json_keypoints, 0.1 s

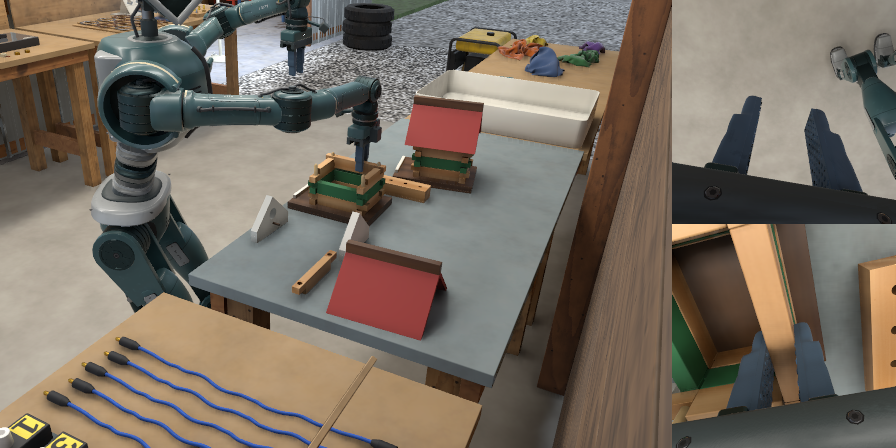R 544 47 109, -1 0 -100, 49 87 0, 17. L 368 376 282, -1 0 -100, -50 -87 0, 35. Base. Camera 364 -1481 736, 7 88 -47, 100 -6 4
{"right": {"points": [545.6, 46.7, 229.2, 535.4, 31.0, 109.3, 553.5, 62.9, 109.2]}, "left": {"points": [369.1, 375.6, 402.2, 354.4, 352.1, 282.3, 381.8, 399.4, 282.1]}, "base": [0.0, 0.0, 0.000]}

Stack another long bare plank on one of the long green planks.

{"right": {"points": [545.7, 45.7, 224.2, 539.7, 37.3, 104.3, 549.6, 54.6, 104.2]}, "left": {"points": [369.2, 375.7, 402.4, 354.5, 352.1, 282.5, 381.9, 399.5, 282.3]}, "base": [0.1, 0.1, 0.000]}
